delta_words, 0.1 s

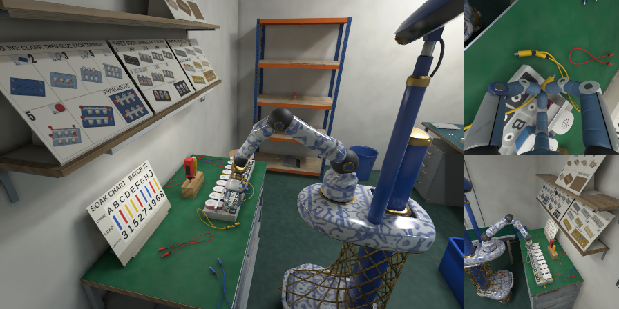R -17 772 980, -23 86 -46, -97 -26 0, 7, tips 0 -10 134, 13 8 132, -8 5 134. Base. Camera 837, 0 43 90, 100 0 0

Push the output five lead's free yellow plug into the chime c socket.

R up 24 away 1 tipaway 0 close 7t500507494i489494494m510493491 B500500500
